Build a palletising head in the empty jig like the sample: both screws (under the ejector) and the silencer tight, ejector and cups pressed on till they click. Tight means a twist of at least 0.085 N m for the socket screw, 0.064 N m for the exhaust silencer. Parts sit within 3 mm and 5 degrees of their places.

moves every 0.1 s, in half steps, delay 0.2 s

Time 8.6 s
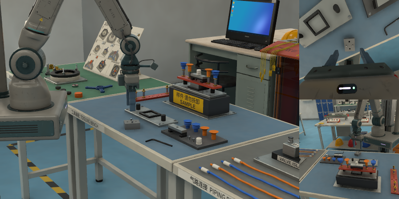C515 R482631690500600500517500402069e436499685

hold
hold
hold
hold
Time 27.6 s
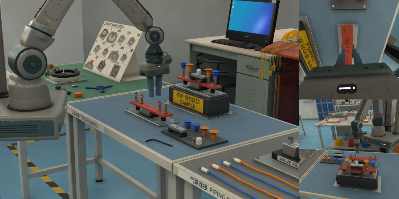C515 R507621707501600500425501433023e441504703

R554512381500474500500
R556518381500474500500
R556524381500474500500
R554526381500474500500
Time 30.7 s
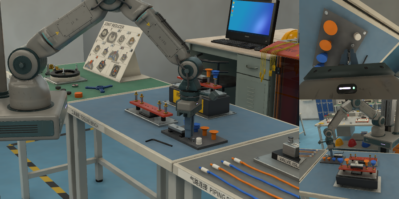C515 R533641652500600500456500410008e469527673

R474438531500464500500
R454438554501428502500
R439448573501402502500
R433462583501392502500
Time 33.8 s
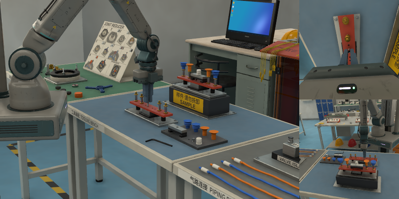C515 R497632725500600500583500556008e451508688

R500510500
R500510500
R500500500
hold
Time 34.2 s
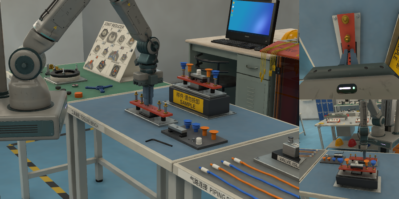C515 R498634725500600500583500556008e452510688

hold
hold
hold
hold
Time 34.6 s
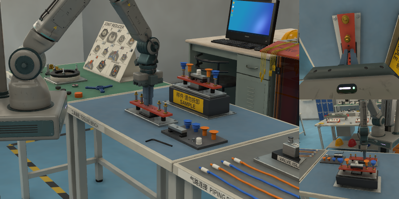C515 R498634725500600500583500556008e452510688

R500500500500508500500
R500500500500546500500
R500500500500590500500
R500500500500616500500
R500500500498622501500
R502500499498622501500
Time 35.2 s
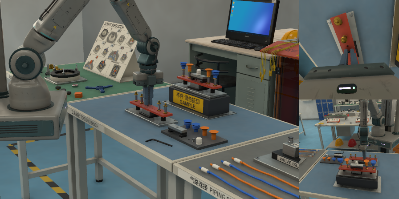C515 R497634725500600500598500519008e450509693

R502500499498622499500
R502500499499622498500
R502498499499622498500
R502498499499622498500
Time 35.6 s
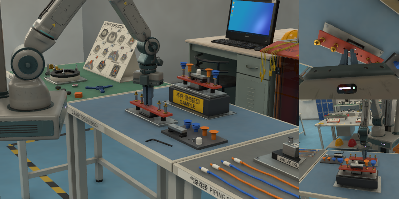C515 R497634725500600500579500439008e447508701

R502498499499622498500
R502498499499622498500
R502498499499622498500
R501498498499622498500
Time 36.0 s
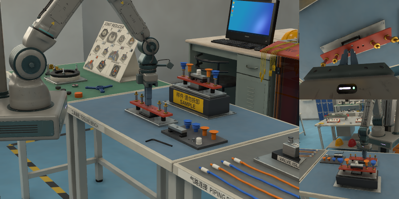C515 R497634725500600500507500400008e444508708

R501498498499622498500
R501498498499622498500
R501498498499622498500
R501498498499622498500
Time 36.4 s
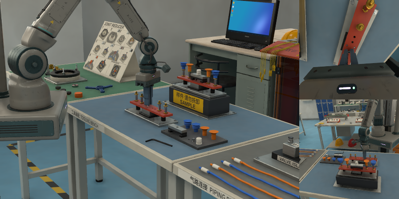C515 R497634725500600500430500428008e441509716

R501498498499622498500
R503498497499622498500
R501498498499622498500
R503498497499622498500
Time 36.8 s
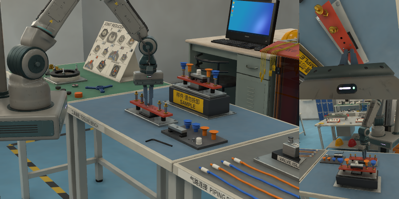C515 R497634725500600501400500504008e438511724

R501498498498620499500
R502498499498622499500
R502498499499618496500
R502498499499596496500
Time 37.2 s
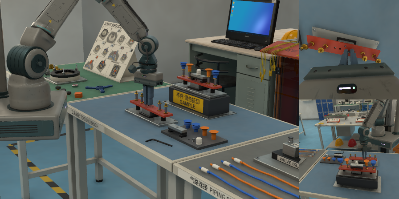C515 R497634725499600501436499577008e435515733

R501498498499568498500
R501500498500536500500
R501500498500514500500
hold
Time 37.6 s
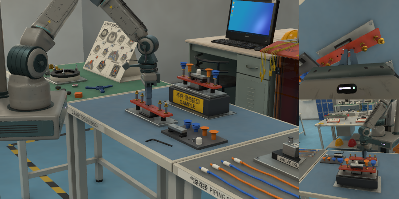C515 R497634725500600500492500600008e433518738

hold
R500500500500500500500
hold
hold
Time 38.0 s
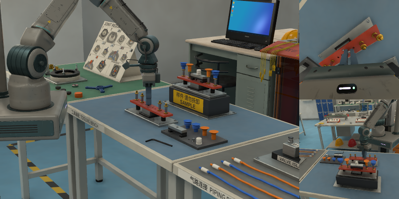C515 R497634725500600501495499600008e433518738

hold
R500500500500500500500
hold
hold
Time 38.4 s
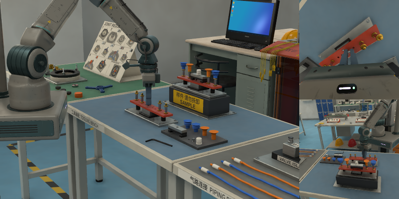C515 R497634726500600500495500600008e433518738

hold
R500500500500500500510
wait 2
R501498498
hold
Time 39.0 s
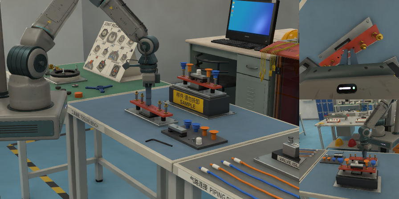C515 R497634726499600500496500600008e433518738

hold
hold
R500500500500468500500
R500500500500422500500
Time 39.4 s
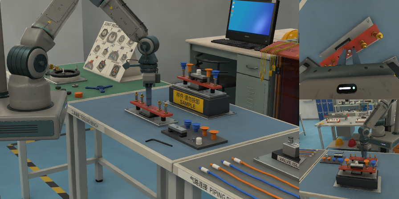C515 R498634725500600500496500600018e433518738

R499500498500390500500
R499500498500380500500
R500500500500378500500
R500500500500378500500
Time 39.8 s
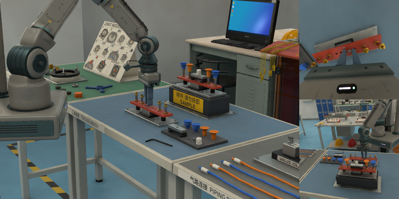C515 R498634725500600500445500584018e435514731

R500502500499378502500
R500502500499378502500
R500502500501378502500
R500500500501378502500
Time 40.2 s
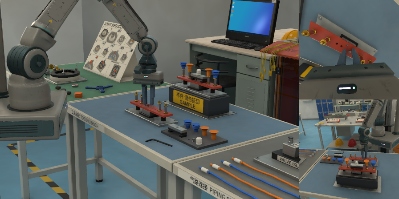C515 R498634725500600500401500514018e439511723

R498500501501378502500
R499500502500378500500
R500500500502380499500
R499500498501380502500
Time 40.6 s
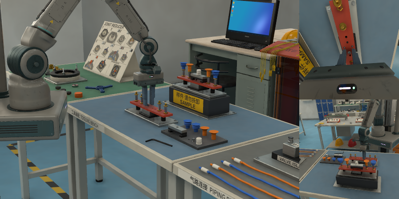C515 R498634725500600500424500436018e442509715

R500500500501378502500
R499500502501378502500
R498500501500378500500
R500500500500378500500
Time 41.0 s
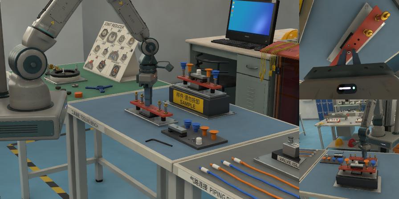C515 R498634725500600500497500400018e445508706

R500500500500378500500
R500502500501380502500e515502468
R498502501501380502500
R498500501501378502500
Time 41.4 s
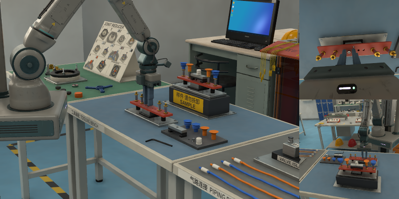C515 R498634725501600500573500431018e448508699

R500500500500378500500
R500500500502378499500
R498502501502394499500
R498500501500420500500
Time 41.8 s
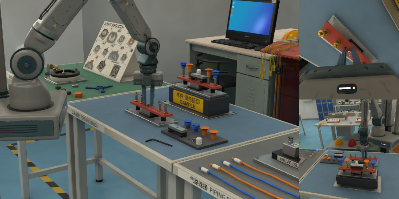C515 R498634725500600500600500508018e451509692

R500500500500452500500
R501500502500478500500
hold
hold
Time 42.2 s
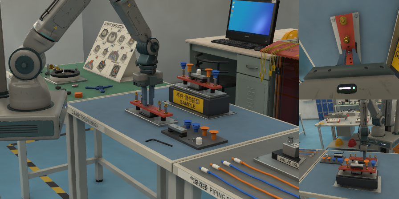C515 R498634725500600500585500553018e453510688

R500500500500502500482
hold
hold
hold
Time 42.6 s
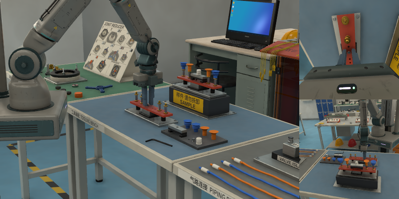C515 R497635725500600500584500555009e453510688

R500500500500510500500
R500500500500550500500
R502500499500594500500
R501500498498618501500
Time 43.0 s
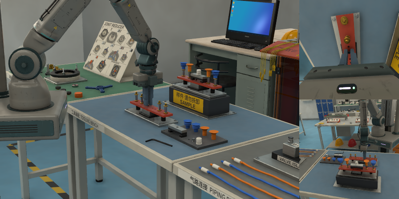C515 R497635725500600500586500551008e453510688

R501500498498622501500
R499500498498622501500
R499500498500622500500
R499498498499622498500
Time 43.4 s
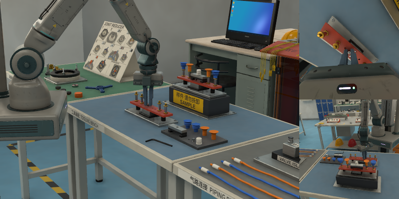C515 R498635725500600500593500464008e449508697

R499498498498622499500
R499498498498622501500
R500498500500620500500
R500498500500620500500
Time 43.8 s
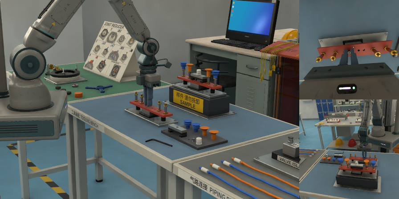C515 R498635725500600500535500406008e446508704

R500498500499622498500
R500498500499622498500
R500498500499622498500
R500498500500622500500
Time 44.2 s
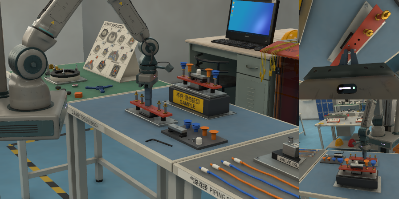C515 R497635725500600500454500411008e443509712

R502498499500622500500
R502498499499622498500
R502496499499622498500
R502498499499620496500
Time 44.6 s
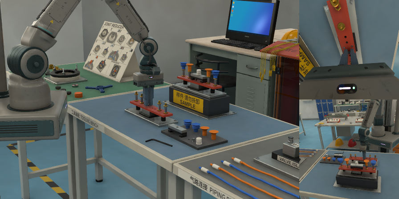C515 R497635725499600500403499476008e440510720

R502498499499620498500
R502498499499622496500
R502498501501622498500
R502498501501622496500
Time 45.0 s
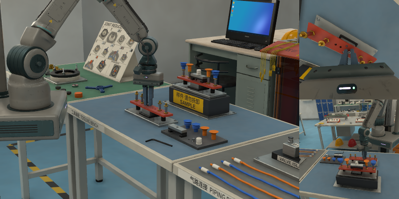C515 R497635725499600500417499556008e437513729

R502498499499616498500
R502498499499594498500
R502498499499566498500
R501500498499534498500
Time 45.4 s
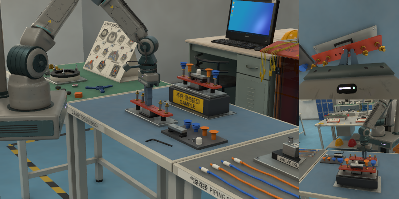C515 R497635726500600500479500598008e433517737

hold
hold
R501500498500500500510
R501500498500500500509
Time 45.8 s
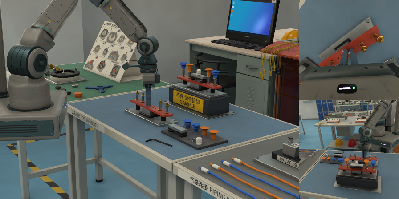C515 R497635726500600500495500600008e433518739

R499500498500498500500
R498500501500468500500
R498500501501424502500
R499500498501392502500
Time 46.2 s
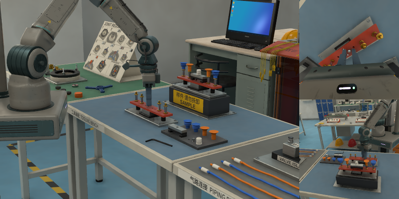C515 R497635726500600500489500599017e433518738

R499502498499380502500
R500500500498378501500
R501500502500378500500
R500500500501378502500
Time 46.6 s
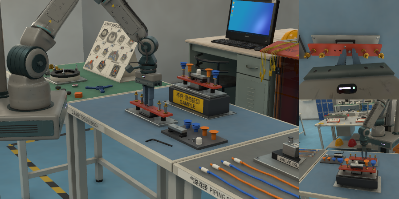C515 R497635726500600500422500562017e436514730

R499500498501378502500e516488462
R500500500501378502500
R498500501501378502500
R500500500501378502500
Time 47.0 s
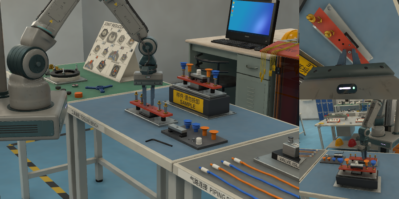C515 R498635725500600500401500483017e439511721

R499500498501378502500
R500500500500378500500
R498500501500378500500
R498500501501378502500
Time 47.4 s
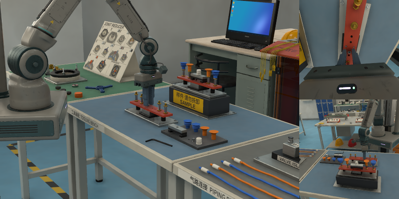C515 R498635725500600500447500415017e442509713

R500500500501380502500
R500500500501380502500
R500500500500378500500
R500500500500378500500
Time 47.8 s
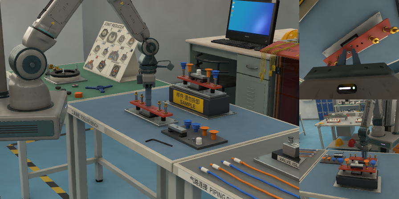C515 R497635725500600500528500404017e446508705

R500500500501378502500
R498500501501378502500
R500500500502378501500
R498500501502378499500
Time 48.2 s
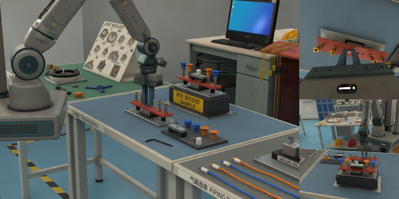C515 R498635725500600500590500457017e449508697

R500500500500380500500
R498500501500394500500
R500500500500420500500
R500500500500452500500
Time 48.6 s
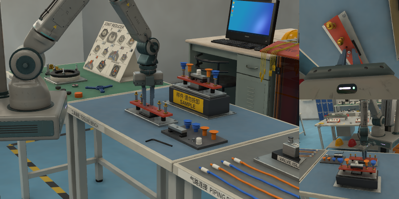C515 R498634725500600500593500536017e452510690

R500500500500480500500
hold
hold
R500500500500500500483
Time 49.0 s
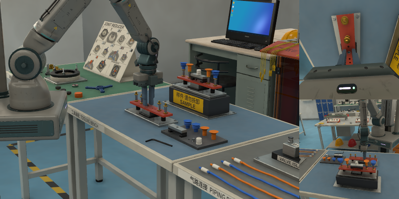C515 R498634725500600500584500555017e453510688

hold
R500500500
hold
hold
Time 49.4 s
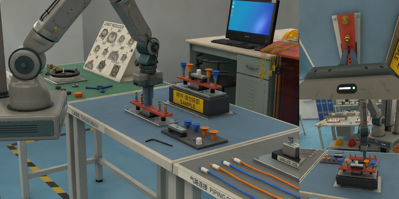C515 R498634725500600500583500555008e453510688

R500500500500530500500
R500500500500574500500
R500500500500608500500
R500500500500620500500
R500500500500622500500
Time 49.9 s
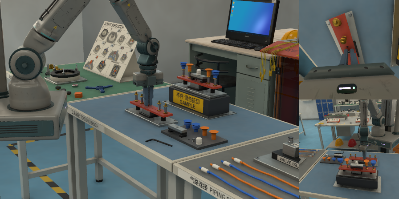C515 R498634725500600500597500526008e452510690

R500500500498622501500
R499500498498622501500
R499500498500622500500
R500500500499622498500
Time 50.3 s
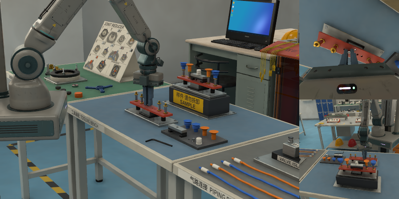C515 R498635725500600500584500446008e449508697

R500500500499622498500
R500500500500622500500
R500500500500622500500
R500498500500622500500
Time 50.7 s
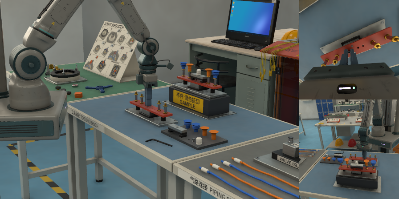C515 R497635725500600500504500400008e445508707

R500498500499622498500
R500498500499622498500
R500498500499620498500
R500498500500620500500e482512550
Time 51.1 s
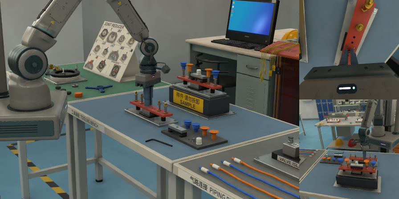C515 R497635725500600500436500423008e443509713

R500498500500622500500
R501498502499622498500
R502498501499622498500
R502498501499622498500
